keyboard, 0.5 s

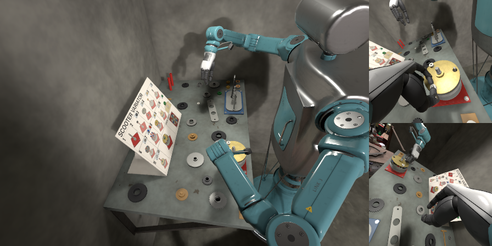R 61 533 864, 0 100 0, -57 0 -82, 10, tips 15 29 125, 15 65 126, 6 43 74. L 101 675 476, 28 96 2, 19 -3 -98, 3, tips 19 -33 108, 22 -57 109, 6 -45 63. Base. Camera 757, -8 69 72, 99 12 0

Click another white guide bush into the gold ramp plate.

L> r1 s1 z12 thumb -1 8 0 index -2 -13 -1 middle 0 2 4
